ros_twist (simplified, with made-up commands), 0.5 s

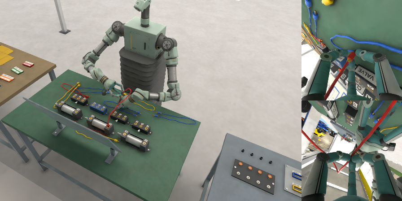R 447 61 187, 7 94 -34, -100 7 0, 2, tips 0 -12 133, 6 5 132, -6 5 131. L 435 19 32, 14 -66 -74, -36 66 -66, 23, tips 0 20 146, 17 -10 146, -17 -10 147. Base. Camera 1331 688 1234, -64 -29 -71, -46 88 6

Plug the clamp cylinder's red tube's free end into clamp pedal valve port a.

right_twist: {linear: {x: 0.000, y: 0.000, z: 0.000}, angular: {x: 0.00, y: 0.00, z: 0.00}}
right_gripper: {position: 0.000}
right_thumb: {thumb_x: 0.000, thumb_y: 0.000, thumb_z: 0.000}
right_index: {index_x: 0.000, index_y: 0.000, index_z: 0.000}
right_middle: {middle_x: 0.000, middle_y: 0.000, middle_z: 0.000}
left_twist: {linear: {x: 0.000, y: 0.000, z: 0.000}, angular: {x: 0.00, y: 0.00, z: 0.00}}
left_gripper: {position: 0.000}
left_thumb: {thumb_x: 0.000, thumb_y: -0.004, thumb_z: 0.002}
left_index: {index_x: -0.004, index_y: 0.001, index_z: -0.001}
left_middle: {middle_x: 0.004, middle_y: 0.003, middle_z: -0.001}
cmd_vel: {linear: {x: 0.000, y: 0.000}, angular: {z: 0.000}}
